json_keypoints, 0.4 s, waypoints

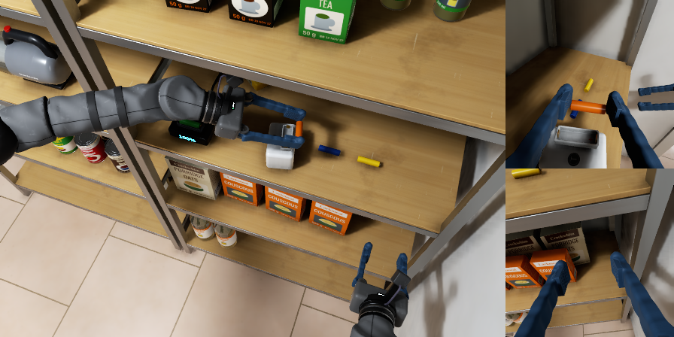R 668 -301 778, 84 20 -50, 23 -97 0, 57. L 743 -27 961, 46 -83 -33, -88 -47 -5, 47. Camera 280 -268 1722, 39 30 -87, 55 -83 -4
{"right": {"points": [566.4, -325.8, 837.0, 658.7, -263.7, 777.6, 676.8, -338.9, 777.5]}, "left": {"points": [688.4, 71.8, 1000.4, 713.5, -43.1, 959.4, 772.8, -11.8, 963.0]}}

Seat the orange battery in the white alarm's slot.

{"right": {"points": [566.5, -325.7, 837.1, 658.7, -263.6, 777.7, 676.8, -338.8, 777.5]}, "left": {"points": [695.0, 92.2, 1010.6, 716.2, -17.3, 957.8, 768.0, 7.9, 957.8]}}
